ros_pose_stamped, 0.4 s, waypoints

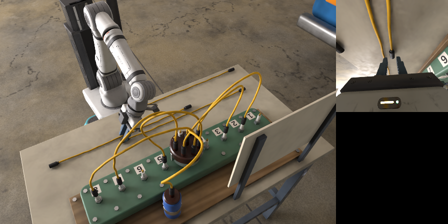R 490 -133 38, -5 -48 -88, 99 -11 0, 25. Base. Camera 1095 -310 867, -55 36 -76, 57 82 -3
pose: {position: {x: 0.4898, y: -0.1333, z: 0.0376}, orientation: {x: 0.721, y: 0.647, z: -0.186, w: 0.165}}
gripper: {position: 0.0246}
base: {forward: 0.0000, left: 0.0000, turn_left: 0.000}

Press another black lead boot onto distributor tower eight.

pose: {position: {x: 0.4905, y: -0.1331, z: 0.0140}, orientation: {x: 0.721, y: 0.646, z: -0.184, w: 0.168}}
base: {forward: 0.0001, left: 0.0000, turn_left: 0.000}
